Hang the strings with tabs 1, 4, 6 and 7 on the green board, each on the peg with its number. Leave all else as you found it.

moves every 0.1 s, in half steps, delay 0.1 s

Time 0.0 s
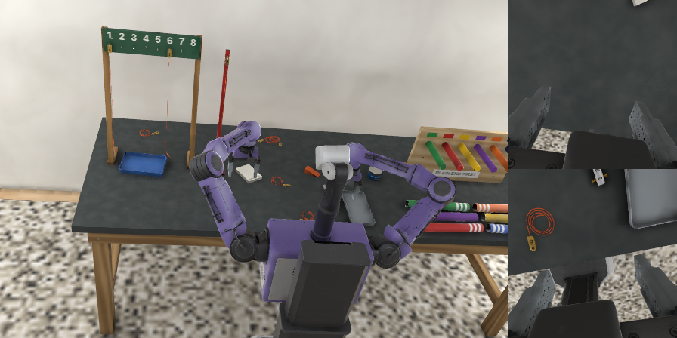C537 R629813635500600500600500506094e699758589 L530816658500600500600500506094e494752583

hold
R500494500 L500494500
R500482500e500482500 L500480500e500482500
R500462500e500464500 L500462500e500464500
R500444500e499448498 L500444500e502448499
R499438498e499444496 L499440498e502446499
R500442500e499446498 L500444500e502446499
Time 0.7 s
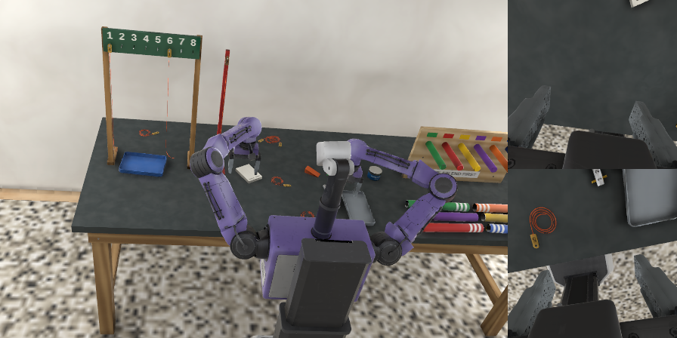C537 R629808635500600500600500506094e699753589 L530811658500600500600500506094e494747583

R500446500e500446500 L500446500e500448500
R500454500e501450502 L500454500e498448501
R500466500e503458503 L500466500e496456501
hold
R500496500
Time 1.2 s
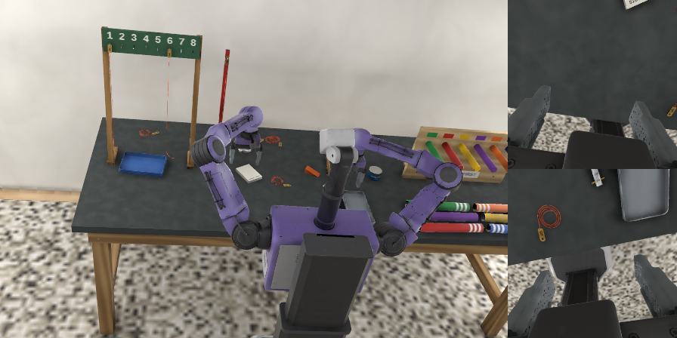C537 R629796635500600500600500506094e699741589 L530799658500600500600500506094e494735583

hold
hold
hold
hold
B500500501
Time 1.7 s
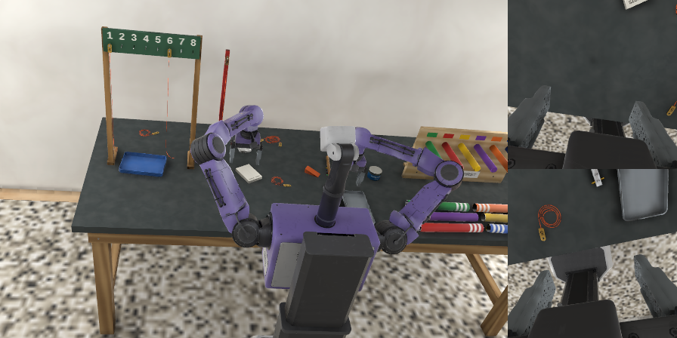C537 R629796635500600500600500506094e699740589 L530799658500600500600500506094e494734583

B500500506
B501500515
B501500525
L497500499 B502500533
B502500541
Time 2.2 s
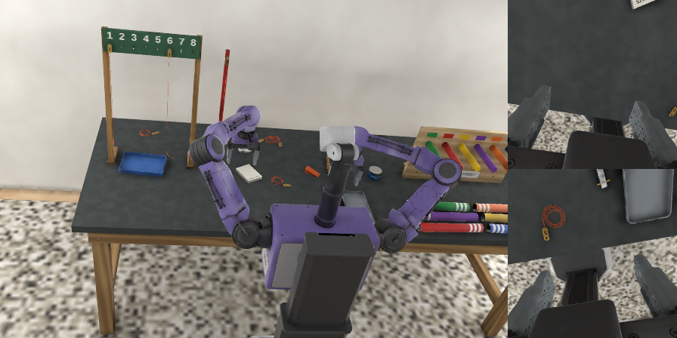C537 R627796636500600500600500508094e697740593 L527799657500600500600500508094e492734580

B503500549
R498500501 B503500556
L497500499 B504500562
B504500568
B504500574
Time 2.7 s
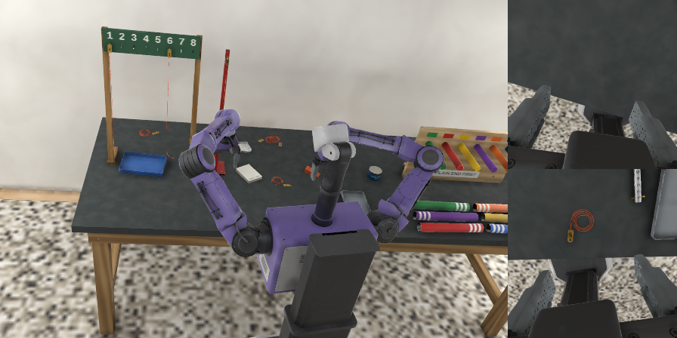C537 R607796642500600500596500526094e686740611 L505799644500600500596500526094e486734563

B504500579
R499498498 L499498498 B504500583
B505500586
B505500588
B505500590
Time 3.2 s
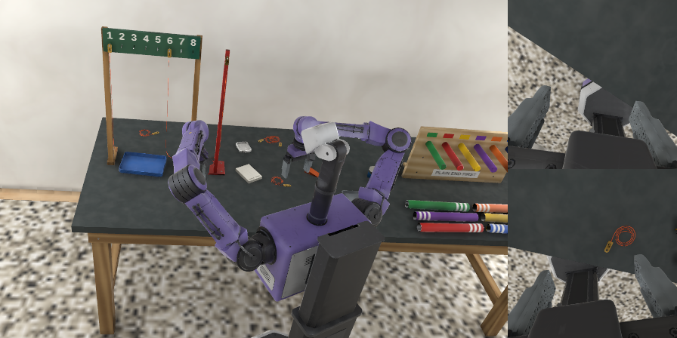C537 R577796644500600500586500552094e661740636 L478799617500600500586500552094e482734534

B505500591
R499500498 L501500497 B505500590
B505500589
B505500587
B505500584
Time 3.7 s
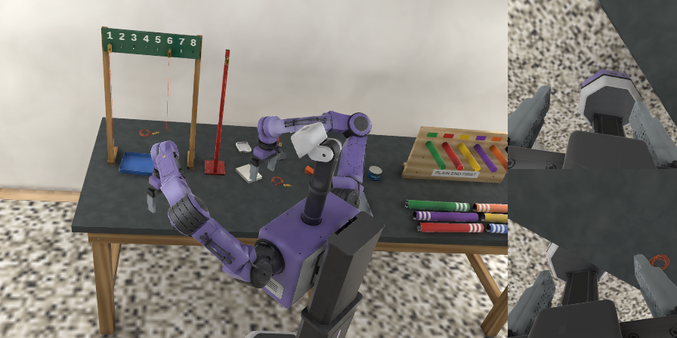C537 R544796636500600500566500576094e626740654 L458799580500600500566500576094e487734502

B505500580
B504500576
B504500570
R503500501 L501498502 B504500564
B504500557
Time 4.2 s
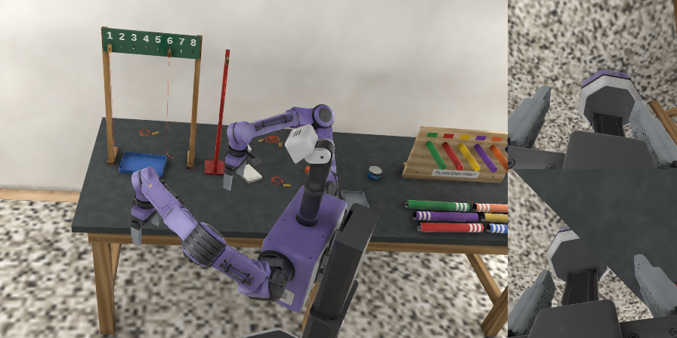C537 R518796620500600500542500591094e592740660 L450799544500600500542500591094e500734476

B503500550
L501500502 B502500542
B502500534
B502500525
R501500502 L501500502 B501500517
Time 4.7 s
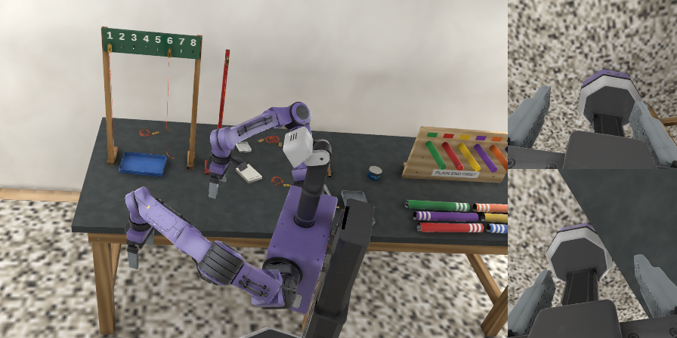C537 R504796608500600500527500596094e571740660 L451799521500600500527500596094e511734463

R501500504 L500500504
hold
hold
hold
hold
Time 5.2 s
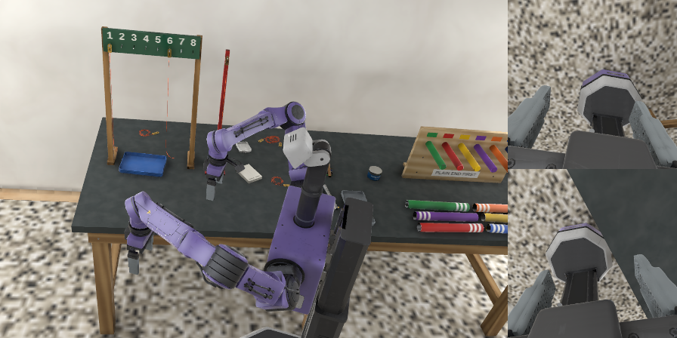C537 R503796606500600500524500597094e567740659 L451799518500600500524500597094e513734461

hold
hold
R509504524500494500460
R519508550500488500460
R533516588500478500460
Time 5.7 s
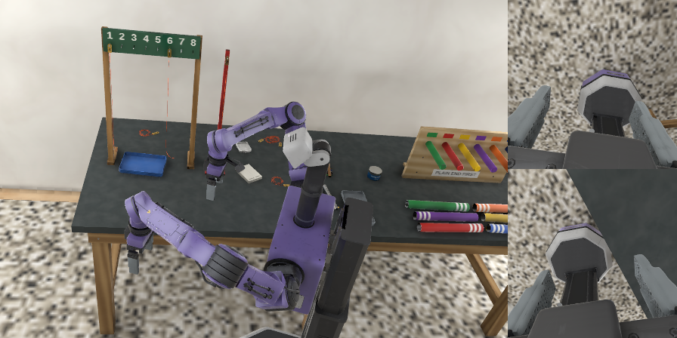C537 R503796607500600500523500597092e568740660 L451799518500600500524500597094e513734461

R543518614500472500467e570582567
R550524631500468500500e575614574
R551524639500466500500e576628565
R551526641502464499500e574630549
R551526641502464499500e572628533
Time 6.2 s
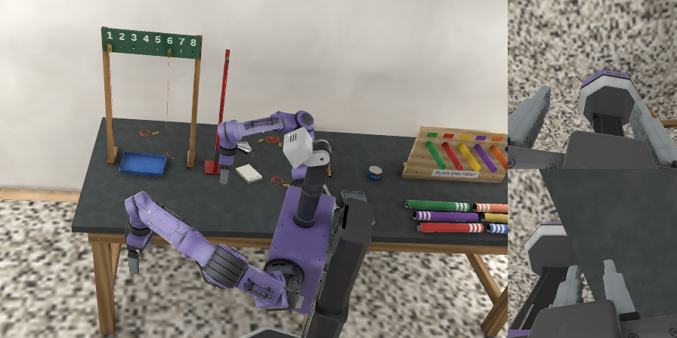C537 R511799627499600499506501600028e583760674 L451799518500600500524500597094e513734461

R553526640504464499500
R551526641504466499500
R553524640503466497500
R553526640503464497500e550570492
R558524641504462494500e555546488
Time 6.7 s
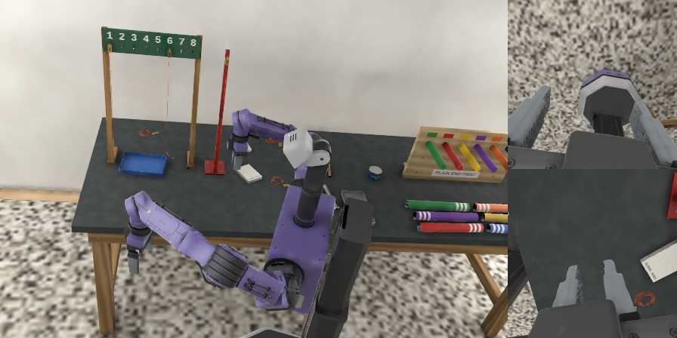C537 R523806661499600499476501597028e598786678 L451799518500600500524500597094e513734461

R562526641506462493500e556522485
R564524640506462493500e548510486
R566524640507462491500e540506487
R568524639507462491500e528508489
R571524636509460490500e520514490
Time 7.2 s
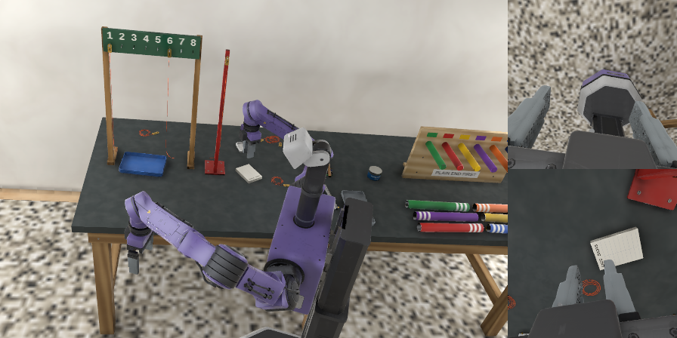C537 R536811691503600501450500586028e608793675 L451799518500600500524500597094e513734461

R573526637511460489500e518516491
R574526634513458489500e511508496
R575526636513460489500e506506498
R575524636513458489500e501510497
R575522636515458490500e492516501
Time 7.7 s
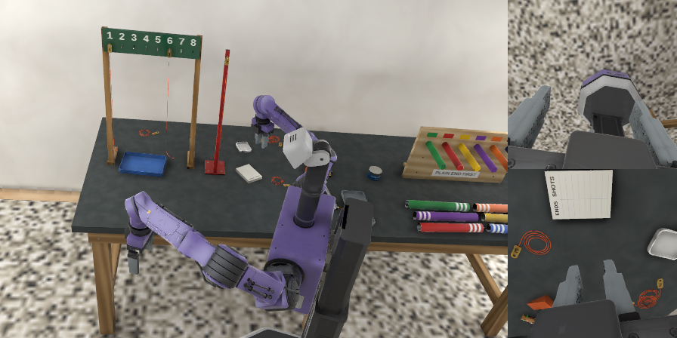C537 R552817721509599509426500568028e612795674 L451799518500600500524500597094e513734461

R573524635516458492500e488516502
R567530633517458494500
R562536629515456494500
R554544619515456494500
R542552610514456497500
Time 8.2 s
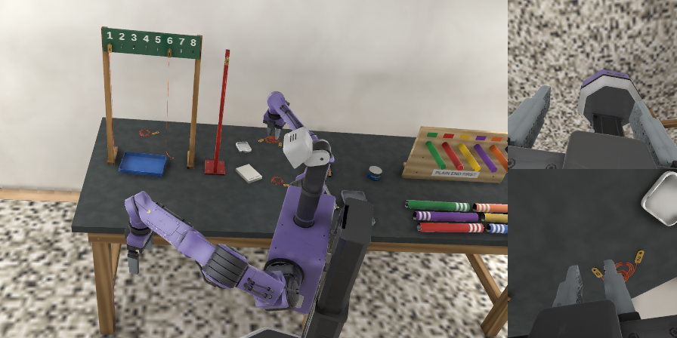C537 R568823750510597521409500541028e609798674 L451799518500600500524500597094e513734461

R531558598512458498500
R523558588511460500500
R517548568508466499500
R514536553506474500500
R508518531
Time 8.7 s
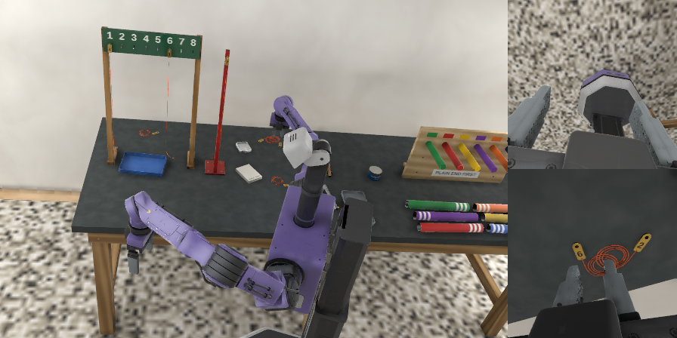C537 R575836770504596529401500512028e603793677 L451799518500600500524500597094e513734461

R504506516504494500500
hold
hold
hold
R509514501
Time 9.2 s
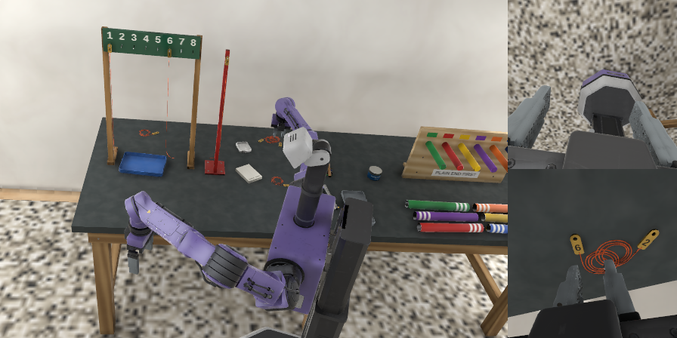C537 R576838774502595531400500505028e601791677 L451799518500600500524500597094e513734461

R518528502500502500500
R524542502500504500500
R524544502
R515540501
R508534499
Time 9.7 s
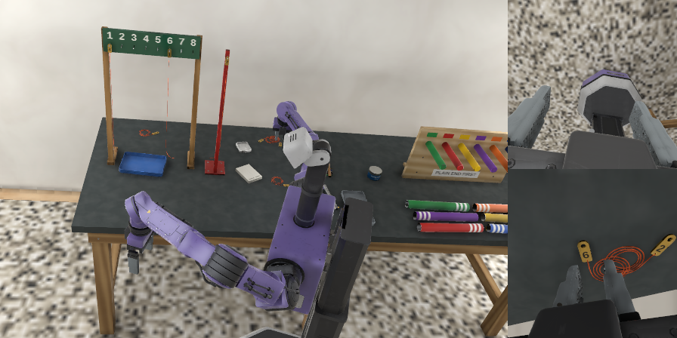C537 R579843774502595531400500507028e602793677 L451799518500600500524500597094e513734461

R502526499
R502518499
R500510500
hold
hold
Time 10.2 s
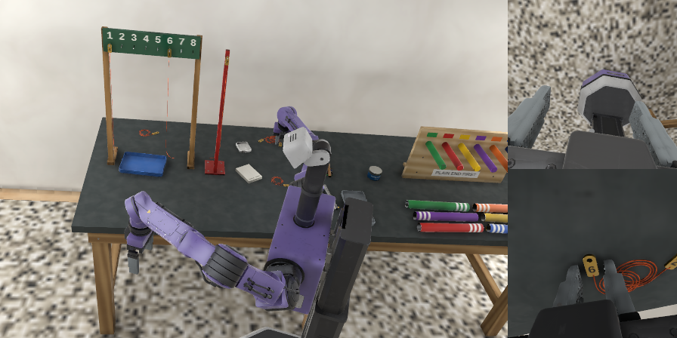C537 R580850774502595531400500507028e602794677 L451799518500600500524500597094e513734461

hold
R500502500500500500496
hold
R500502500500500500496
hold
R500502500500500500496
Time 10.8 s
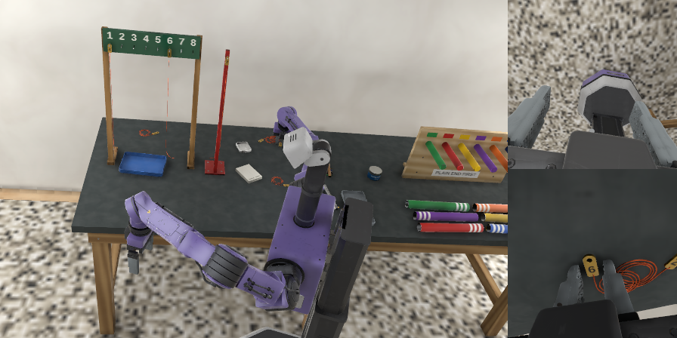C537 R580850774502595531400500507023e602794677 L451799518500600500524500597094e513734461

hold
R500502500500500500496
hold
R500502500498500501496
hold
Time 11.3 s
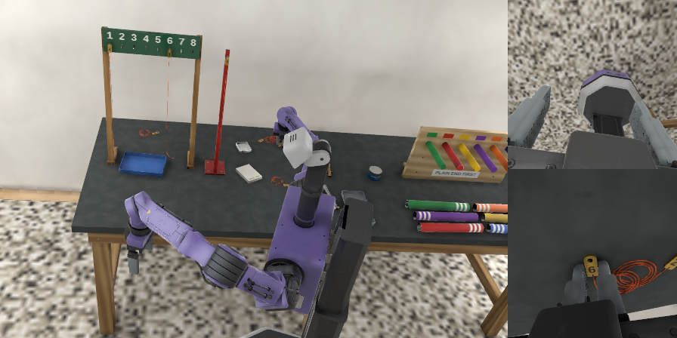C537 R580850774502595531400500507015e603794677 L451799518500600500524500597094e513734461

R500502500500500500496
hold
R501492502
R501476502
R499456503
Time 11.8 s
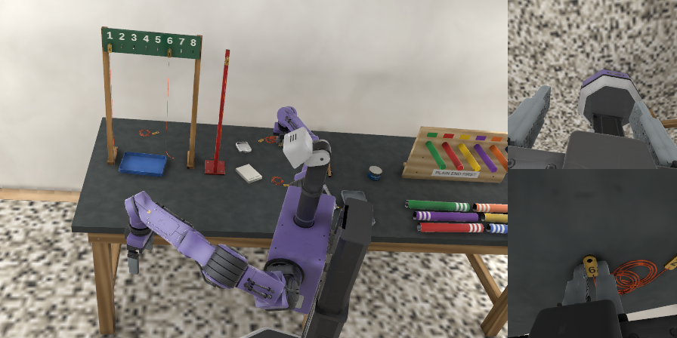C537 R580850774502595531400500507013e603794677 L451799518500600500524500597094e513734461

R498442501
R499442498500500500497
R501458497
R500480500500500500497
hold
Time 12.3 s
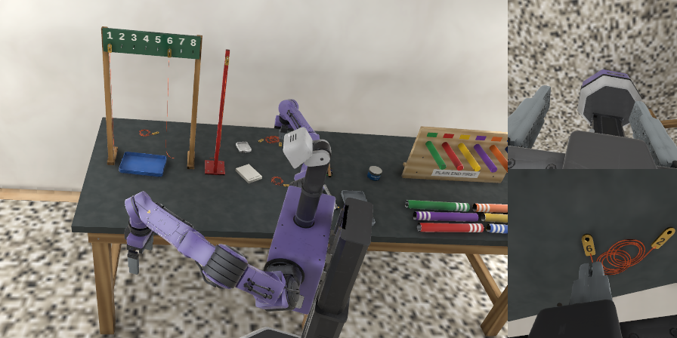C537 R580839774502595531400499507002e602792677 L451799518500600500524500597094e513734461

hold
R499518498500496500528
R499534498500492500500
R501550497
R502548499499494498500
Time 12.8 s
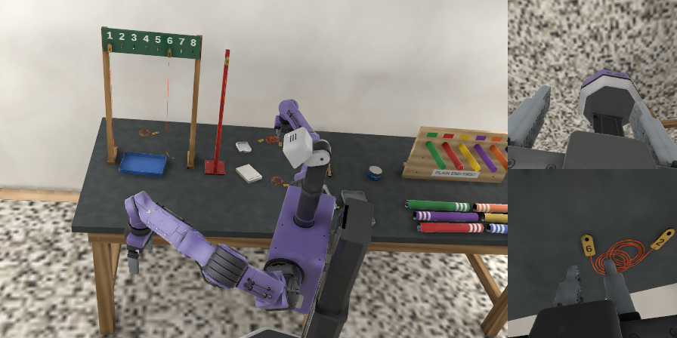C537 R580841774501595531400500505028e603793677 L451799518500600500524500597094e513734461

R502540499
R500528500500498500500
R499516498
hold
hold
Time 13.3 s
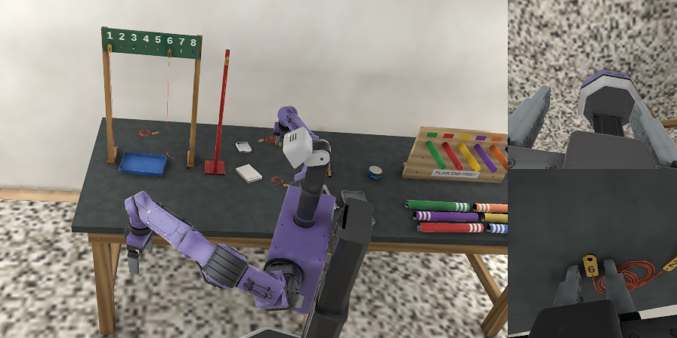C537 R580850774501595531400500502028e603794677 L451799518500600500524500597094e513734461

hold
R500500500500500500497
hold
R500500500500500500497
hold
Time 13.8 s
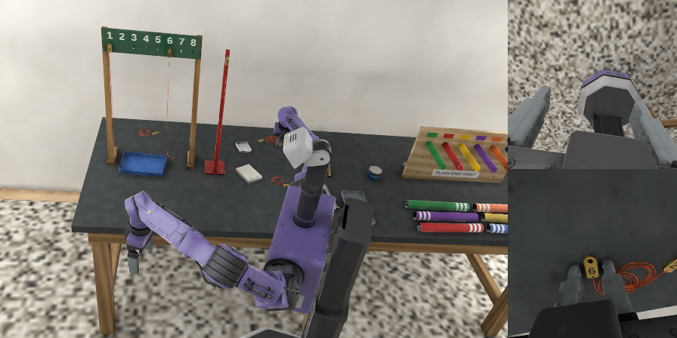C537 R580850774501595531400500502022e603794677 L451799518500600500524500597094e513734461

R500500500500500500497
hold
R500500500500500500497
hold
R500500500500500500497
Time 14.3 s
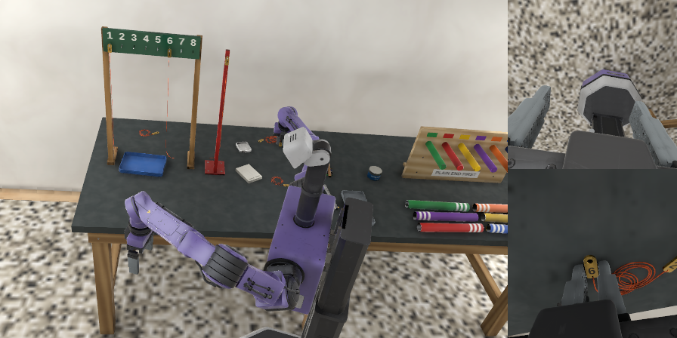C537 R580850774501595531400500502016e603794677 L451799518500600500524500597094e513734461

hold
R500500500500500500497
hold
R499502492
R499502479500500500496
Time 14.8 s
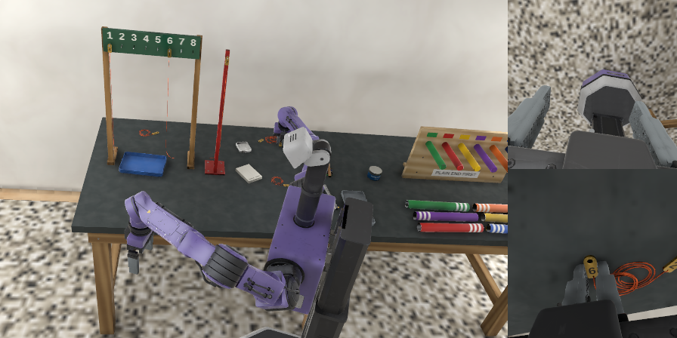C537 R580850774501595531400500502014e603794677 L451799518500600500524500597094e513734461

R499502464500500500509
R501502457
R500502455
R499502453
R500502455
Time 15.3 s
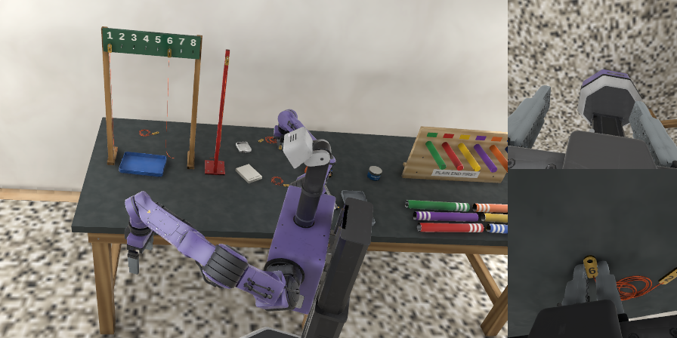C537 R580850766501595532400500502014e612801673 L451799518500600500524500597094e513734461

R501500457
R501500468
R499500481
hold
hold
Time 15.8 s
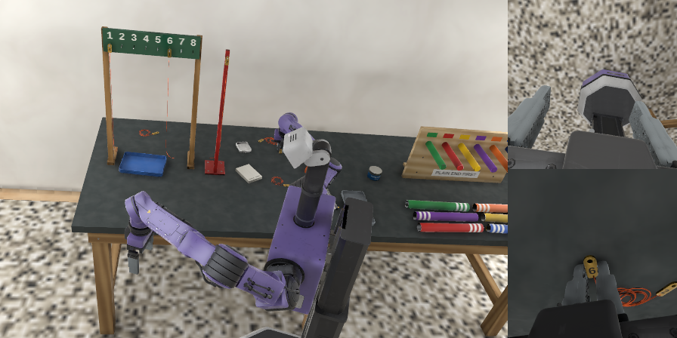C537 R580850759501595531400500502014e619805668 L451799518500600500524500597094e513734461

hold
R500500500500500500512
hold
hold
hold
R499500498494500500500e491502504
